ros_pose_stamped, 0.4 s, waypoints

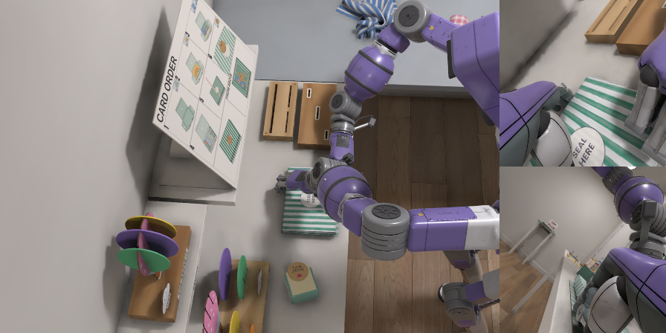R 476 -56 18, 13 61 -78, -6 79 61, 0, tips 21 44 81, 17 46 124, 6 44 74, -10 40 66. L 562 -15 17, -11 7 -99, -87 48 13, 96, tips 15 30 112, 20 -124 112, 4 -123 115, -12 -124 111. Base. Camera 475 878 1596, 14 -52 -84, -99 -11 -9
right_pose: {position: {x: 0.4759, y: -0.0557, z: 0.0177}, orientation: {x: -0.008, y: 0.943, z: 0.325, w: 0.073}}
right_gripper: {position: 0.0000}
right_thumb: {thumb_x: 0.0211, thumb_y: 0.0435, thumb_z: 0.0806}
right_index: {index_x: 0.0175, index_y: 0.0463, index_z: 0.1240}
right_middle: {middle_x: 0.0058, middle_y: 0.0438, middle_z: 0.0744}
right_ring: {ring_x: -0.0101, ring_y: 0.0403, ring_z: 0.0663}
left_pose: {position: {x: 0.5621, y: -0.0147, z: 0.0174}, orientation: {x: 0.508, y: -0.859, z: -0.058, w: 0.031}}
left_gripper: {position: 0.0960}
left_thumb: {thumb_x: 0.0147, thumb_y: 0.0299, thumb_z: 0.1125}
left_index: {index_x: 0.0203, index_y: -0.1243, index_z: 0.1120}
left_middle: {middle_x: 0.0042, middle_y: -0.1230, middle_z: 0.1148}
left_ring: {ring_x: -0.0121, ring_y: -0.1237, ring_z: 0.1108}
base: {forward: 0.0000, left: 0.0000, turn_left: 0.000}

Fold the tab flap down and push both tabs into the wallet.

right_pose: {position: {x: 0.4788, y: -0.0564, z: 0.0185}, orientation: {x: -0.007, y: 0.943, z: 0.324, w: 0.076}}
right_thumb: {thumb_x: 0.0210, thumb_y: 0.0445, thumb_z: 0.0796}
right_index: {index_x: 0.0165, index_y: 0.0522, index_z: 0.1259}
right_middle: {middle_x: 0.0058, middle_y: 0.0438, middle_z: 0.0743}
right_ring: {ring_x: -0.0101, ring_y: 0.0403, ring_z: 0.0662}
left_pose: {position: {x: 0.5570, y: -0.0149, z: 0.0059}, orientation: {x: 0.505, y: -0.862, z: -0.033, w: 0.020}}
left_thumb: {thumb_x: 0.0143, thumb_y: 0.0294, thumb_z: 0.1123}
left_index: {index_x: 0.0241, index_y: -0.1105, index_z: 0.1196}
left_middle: {middle_x: 0.0043, middle_y: -0.1229, middle_z: 0.1149}
left_ring: {ring_x: -0.0121, ring_y: -0.1239, ring_z: 0.1107}
base: {forward: 0.0000, left: 0.0001, turn_left: 0.000}
